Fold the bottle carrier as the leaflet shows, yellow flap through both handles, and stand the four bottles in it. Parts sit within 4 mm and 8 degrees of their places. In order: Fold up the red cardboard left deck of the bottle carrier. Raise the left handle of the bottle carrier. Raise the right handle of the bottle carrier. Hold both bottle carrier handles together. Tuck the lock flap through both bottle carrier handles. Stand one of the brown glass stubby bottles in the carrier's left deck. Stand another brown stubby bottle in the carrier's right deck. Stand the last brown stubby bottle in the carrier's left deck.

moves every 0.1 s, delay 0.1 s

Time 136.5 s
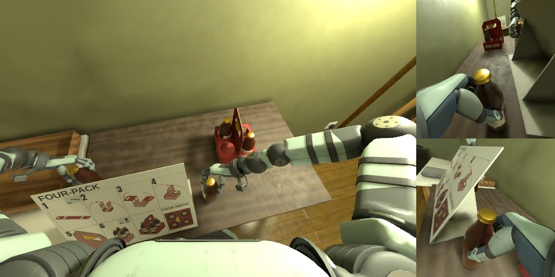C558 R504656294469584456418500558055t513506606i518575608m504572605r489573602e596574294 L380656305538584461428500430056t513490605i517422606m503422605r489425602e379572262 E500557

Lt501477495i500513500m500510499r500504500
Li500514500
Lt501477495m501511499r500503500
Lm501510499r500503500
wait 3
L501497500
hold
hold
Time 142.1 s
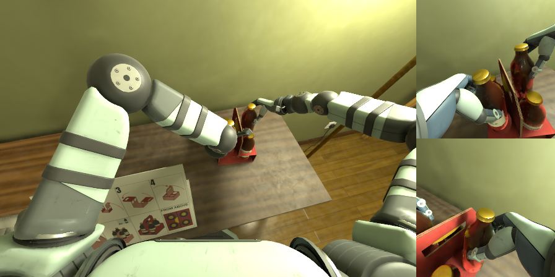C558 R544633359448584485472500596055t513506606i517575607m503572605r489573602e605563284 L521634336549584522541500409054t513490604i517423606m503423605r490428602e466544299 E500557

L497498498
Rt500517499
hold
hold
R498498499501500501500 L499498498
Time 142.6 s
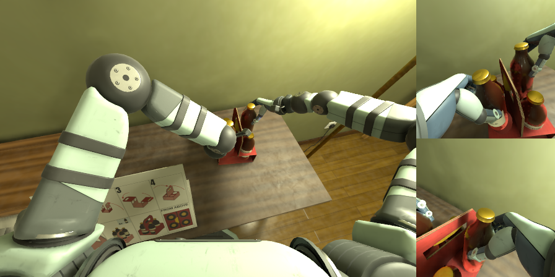C558 R544633359448584485471500596055t512506606i517575607m503572605r489573602e605563284 L521634336549584522541500409054t513490604i517423606m503423605r490428602e465544299 E500557

R497499501 L500499498500500499500
R496500502501500502500 L500499498
R495500503501500502500 L500499498500500499500
R496501502 L500500498500500499500
R497500501501500501500 L500501498
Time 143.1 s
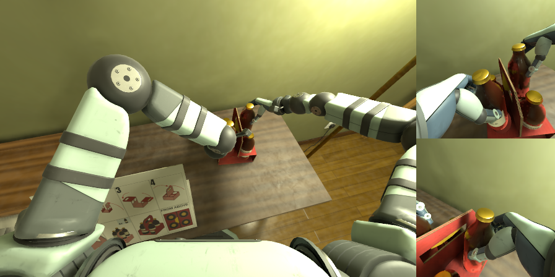C558 R542634360446583486472498596055t512506606i517575607m503572605r489573602e604564285 L521634335550584522541499409054t513490604i517423606m503423605r490428602e465545299 E500557

R498500500 L500501498500500499500
R499501499 L499501498
R499502498 L499501498
R499502498 L498502498
R499501498t503517499 L499502498
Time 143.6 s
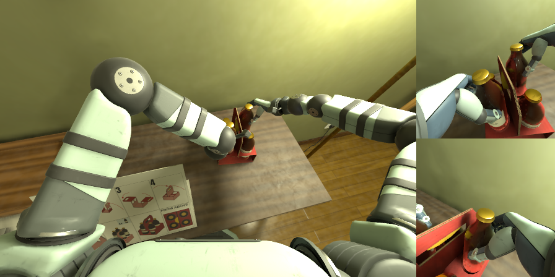C558 R542636361445582486472497596055t512506606i517574607m503572605r489573602e603566286 L522636336551583522541498409054t513490604i517423606m503423605r490428602e466546299 E500557

R499501499 L499502498
R499501499 L499501498
R499501498 L498501498
hold
hold
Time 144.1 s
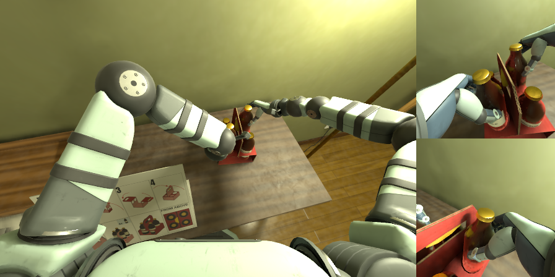C558 R542639361445582486472497596055t513506606i517575607m503572605r489573602e603567286 L522638335551583522541498409054t513490604i517423606m503423605r490428602e466548300 E500557

hold
R499502498 L499502498
R499507498t501518499 L499508498
R500515499 L500515498
R500519500501500500500 L500520498
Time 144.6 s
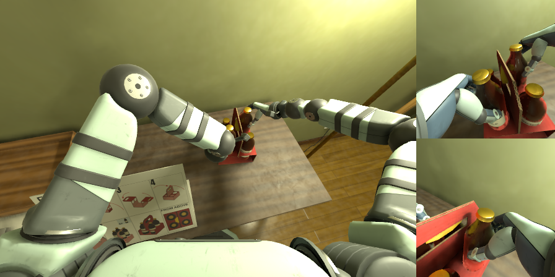C558 R542642361445582486472497596054t513506606i517575607m503572605r489573602e602569287 L522642336551583522541498409054t513490604i517423606m503423605r490428602e467551301 E500557

R500522499 L500522499500500501500e506522504
R499521498 L500521498500500502500e502525505
R499517498 L500517498e499523505
R499513498 L499513498e498518504
R500507498 L498508498e499512503
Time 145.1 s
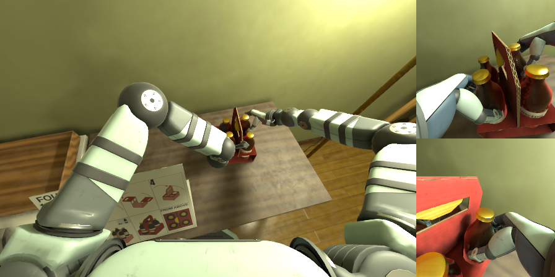C558 R542653361445582486471497596054t512506606i517575607m503572605r489573602e600575289 L523653335550584521542499409054t513490604i517423606m503423605r490428602e468562302 E500557

R499505498t500513499i500496500m501491498 L499505498t501482498i500509501m500507500
Rt500504500i500499500m500497500 L499502498t500494499i500503500m500502500r500501500
Rt500500501i500501500m500501500 Lt500501500i500499500m500499500r500499500
Rt500500501r500501500
Rt501500500i500501500m500501500r500502500 Li500499500m500499500r500499500
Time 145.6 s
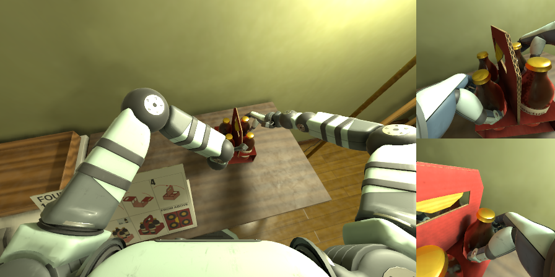C558 R542655361445582487472496596058t512504607i517576607m502574605r489573602e599577290 L523655336550584522542499409058t512492604i517421606m503421605r489427602e468564303 E500557

Ri500501500m500501500 Lt501500500i500499500r500499500
Rt500498500i500502500m500502500r500503500 Lt500502500i500497500m500497500r500497500
Rt500498500r500502500 Lt500507500i500494500m500495500r500494500
Rt500499500 Lt500509500
Rt500502500i500499500 L499499499i500499500m501498500
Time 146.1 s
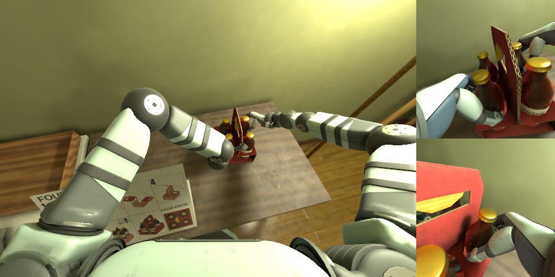C558 R542655361445582487472497596062t512503606i517578607m502576605r489576602e599577290 L523655336550584522542499409070t512498605i517414605m503417605r489421602e468564303 E500557

Ri500498500 Lt500503500m501501500
Ri500497500 Li500502500m500502500
Li500502500m500503500
Rt500498500i500501500m500501500r500502500 Li500502500m500503500
Ri500501500 Li501502500
Li501502500
Rt500497499i500501499m501502500r500502500 Li500502500m500501500
R500499499t500495499i500504499m501506500r500506500
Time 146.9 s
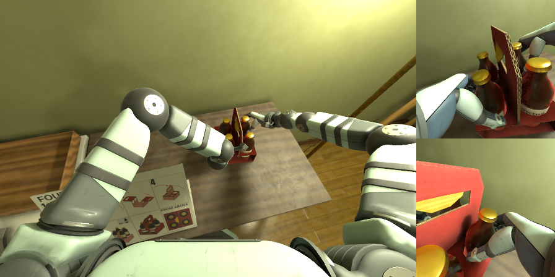C558 R542655361445582487472497596062t512502606i517577607m503578605r489578603e599577290 L523655336550584522542499409068t512501604i518420606m503420605r489420602e468564303 E500557

Rt500495499m501506500
Rt500495499i501504499
Ri501503499
R499499499
hold
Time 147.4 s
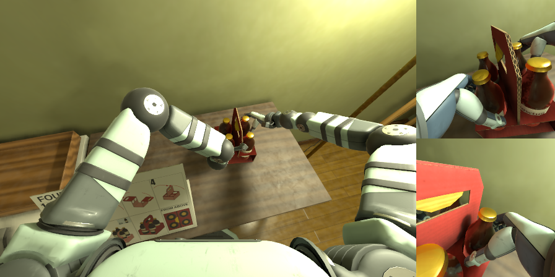C558 R542655361445582487472497596075t512496605i518583605m504583605r489583603e600577290 L523655336550584522542499409068t512501604i517420606m503421605r489420602e468564303 E500557

R500496499 L499496499
R501490499 L498489498
R502479500 L496478497
R504468500e508486495 L494466496
R506460500 L492459497
R508457499500501500500 L490457498500501500500
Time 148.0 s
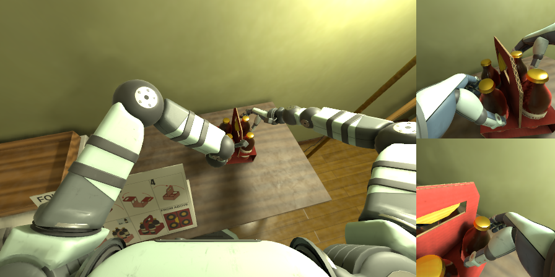C558 R544646362445582487472496596075t512496605i518583605m504583605r489583603e603570287 L521645335550584522542499409068t512501604i517420606m503421605r489420602e465554302 E500557

R515460498500503500500 L481460503500504500500
R527466495500505500500 L469467511499509500500
R536472493500508500500 L459474519499512500500
R541477491500510500500 L454479523500515500500e422491491
R538483491500509500500 L459484520500514500500e433499489
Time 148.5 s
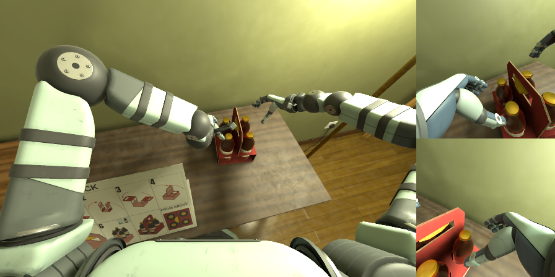C558 R557628360444582492481496598075t512496605i518583605m504583605r489583603e612562275 L507627341552584515529499404068t512501604i517420606m503421605r489420602e436541299 E500557

R527489493500506500500 L471489513500510500500
R515494495500503500500 L484494507500506500500
L494498503
hold
hold
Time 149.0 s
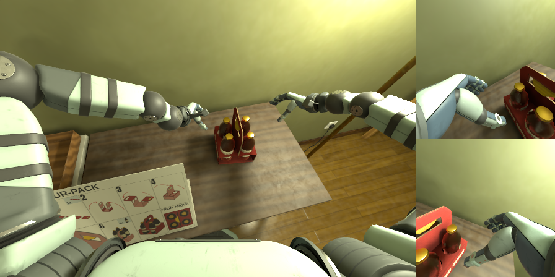C558 R568624358443582497489496599075t512496605i518583605m504583605r489583603e616561270 L497623347553584508516499401068t512501604i517420606m503421605r489420602e424541297 E500557

hold
hold
hold
hold
hold
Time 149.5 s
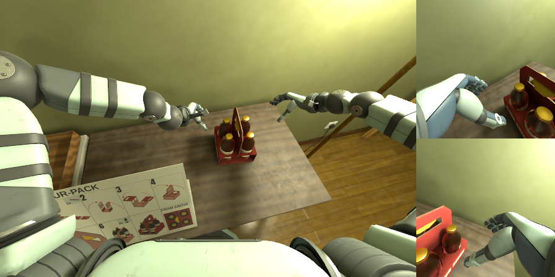C558 R568624358443582497489496599075t512496605i518583605m504583605r489583603e616561270 L497623347553584508517499401068t512501604i517420606m503421605r489420602e424541297 E500557

hold
hold
hold
hold
hold
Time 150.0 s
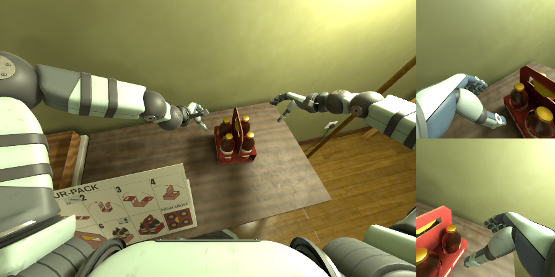C558 R568624358443582497489496599075t512496605i518583605m504583605r489583603e616561270 L497624347553584508517499401068t512501604i517420606m503421605r489420602e424541296 E500557

hold
hold
hold
hold
hold
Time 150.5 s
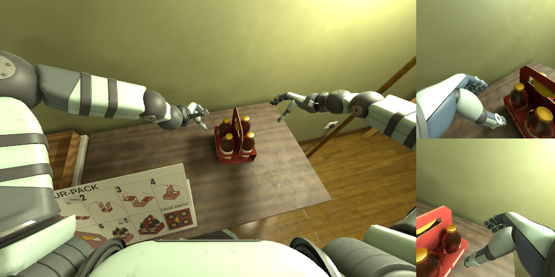C558 R568624358443582497489496599075t512496605i518583605m504583605r489583603e616561270 L497624347553584508517499401068t512501604i517420606m503421605r489420602e424541297 E500557

done
